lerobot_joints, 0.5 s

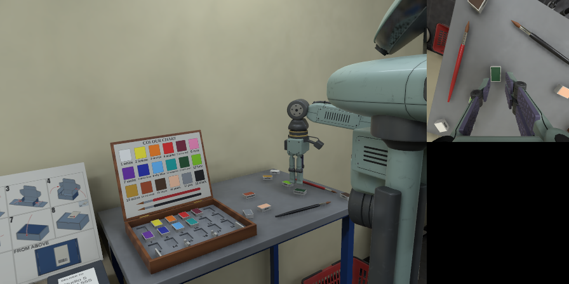R joints 73 103 -74 110 108 -100 10, 651 -120 65, 0 1 -100, -51 86 1, 30. Torso joints 576. Base. Camera -176 548 422, 90 -38 -20, -40 -92 -6
{"j1.pos": 72.9, "j2.pos": 102.7, "j3.pos": -73.6, "j4.pos": 109.8, "j5.pos": 108.1, "j6.pos": -100.5, "j7.pos": 9.8, "grip.pos": 25, "t1.pos": 576.0, "forward.pos": 0.0, "left.pos": 0.0, "turn_left.pos": 0.0}

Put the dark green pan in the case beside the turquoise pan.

{"j1.pos": 74.0, "j2.pos": 104.6, "j3.pos": -76.6, "j4.pos": 110.4, "j5.pos": 108.3, "j6.pos": -97.0, "j7.pos": 8.0, "grip.pos": 25, "t1.pos": 575.6, "forward.pos": 0.0, "left.pos": 0.0, "turn_left.pos": 0.0}
